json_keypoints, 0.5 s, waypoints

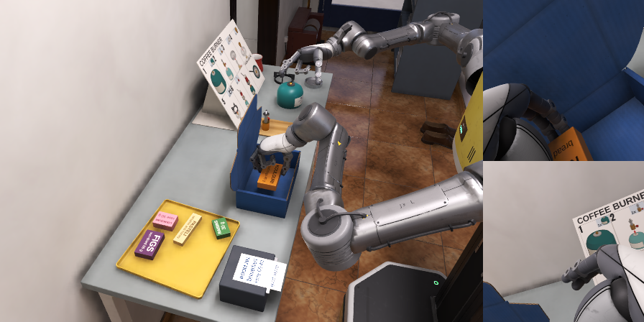R 573 -304 260, 18 85 -50, 98 -21 0, 104, tips 9 -10 133, 26 112 135, 6 113 135, -11 43 71. L 603 -10 100, 0 0 -100, -100 3 0, 51, tips 13 -17 134, 26 -83 135, 7 -84 135, -11 -47 60. Base. Camera 480 854 875, 19 -74 -65, -97 -24 0
{"right": {"points": [551.3, -405.6, 319.1, 512.5, -290.7, 259.7, 633.5, -316.7, 259.3], "thumb": [8.7, -10.1, 133.0], "index": [25.9, 112.3, 134.9], "middle": [6.5, 112.8, 135.3], "ring": [-11.0, 43.2, 71.4]}, "left": {"points": [603.9, -10.4, 220.1, 568.0, -9.3, 100.3, 638.7, -11.5, 100.0], "thumb": [13.0, -16.5, 133.9], "index": [26.3, -83.2, 135.5], "middle": [7.1, -83.7, 135.4], "ring": [-11.2, -47.1, 60.3]}, "base": [0.0, 0.0, 0.000]}

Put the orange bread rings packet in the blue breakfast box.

{"right": {"points": [551.4, -405.4, 319.1, 512.6, -290.6, 259.7, 633.5, -316.6, 259.3], "thumb": [8.8, -9.9, 133.1], "middle": [6.5, 112.7, 135.4], "ring": [-10.9, 43.1, 71.9]}, "left": {"points": [603.6, -9.6, 153.4, 575.7, -8.7, 33.4, 631.8, -10.5, 33.5], "thumb": [13.0, -31.6, 131.9], "index": [25.4, -75.3, 134.5], "middle": [6.6, -76.2, 133.2], "ring": [-11.2, -47.2, 60.3]}, "base": [0.1, -0.2, 0.000]}
